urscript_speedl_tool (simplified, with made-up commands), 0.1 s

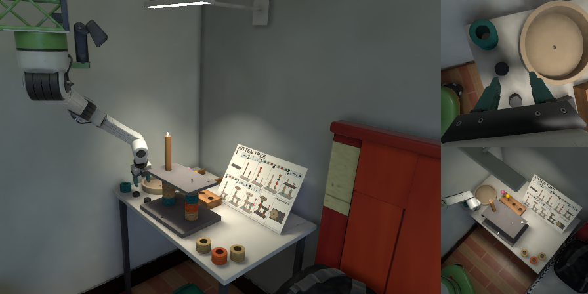R -391 730 1587, -7 93 35, 80 -16 58, 58. Base. Camera 1541, 1 31 95, 100 -4 0

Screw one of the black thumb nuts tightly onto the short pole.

speedl(in_tool([-0.073, 0.012, 0.005, 0.23, -0.23, -0.05]), a=5)
rq_move(98)
set_base([0.000, 0.000, 0.00])
